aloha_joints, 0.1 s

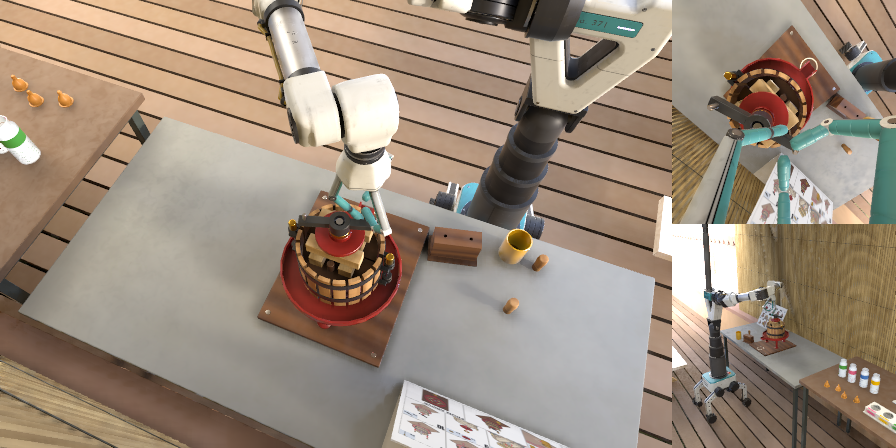R joints 131 66 -124 105 -76 89 110, 461 -319 317, 0 0 -100, -25 97 0, 8, tips 0 0 200, 14 8 146, -14 8 146. Torso joints 346. Base. Camera 886 -204 1091, -45 -17 -88, -32 95 -2
[2.279, 1.146, -2.158, 1.831, -1.319, 1.546, 1.918, 0.05, 0.000, 0.000, 0.200, 0.014, 0.008, 0.146, -0.014, 0.008, 0.146, 0.346, 0.000, 0.000, 0.000]

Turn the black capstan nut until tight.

[2.260, 1.115, -2.151, 1.799, -1.310, 1.529, 1.912, 0.05, 0.000, 0.001, 0.199, 0.014, 0.008, 0.147, -0.014, 0.008, 0.146, 0.346, 0.000, 0.000, 0.000]
